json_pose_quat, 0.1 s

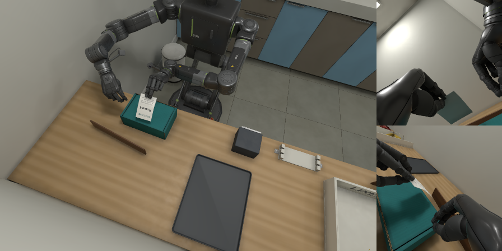R 620 -198 992, -2 30 -95, 77 61 17, 0, tips 16 42 123, 24 51 125, 6 49 124, -10 41 60, -21 40 55. L 583 -79 1041, 93 4 -37, -37 -2 -93, 0, tips 12 -39 124, 22 -49 125, 2 -49 125, -10 -43 56, -22 -42 51. Base. Camera 1041 267 1772, -47 -14 -87, -39 92 7
{"right": {"position": [0.620, -0.198, 0.992], "rotation": [0.075, -0.420, -0.895, -0.132], "gripper": 0.000, "thumb": [0.016, 0.042, 0.123], "index": [0.024, 0.051, 0.125], "middle": [0.006, 0.049, 0.124], "ring": [-0.010, 0.041, 0.060], "little": [-0.021, 0.040, 0.055]}, "left": {"position": [0.583, -0.079, 1.041], "rotation": [0.404, -0.599, 0.571, -0.389], "gripper": 0.000, "thumb": [0.012, -0.039, 0.124], "index": [0.022, -0.049, 0.125], "middle": [0.002, -0.049, 0.125], "ring": [-0.010, -0.043, 0.056], "little": [-0.022, -0.042, 0.051]}, "base": [0.000, 0.000, 0.000]}

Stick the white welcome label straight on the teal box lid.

{"right": {"position": [0.620, -0.192, 0.991], "thumb": [0.016, 0.044, 0.123], "index": [0.024, 0.049, 0.125], "middle": [0.006, 0.049, 0.125], "ring": [-0.010, 0.041, 0.059], "little": [-0.021, 0.041, 0.054]}, "left": {"position": [0.580, -0.077, 1.024], "rotation": [0.393, -0.606, 0.564, -0.399], "thumb": [0.015, -0.059, 0.116], "index": [0.020, -0.038, 0.121], "middle": [0.005, -0.038, 0.118]}}
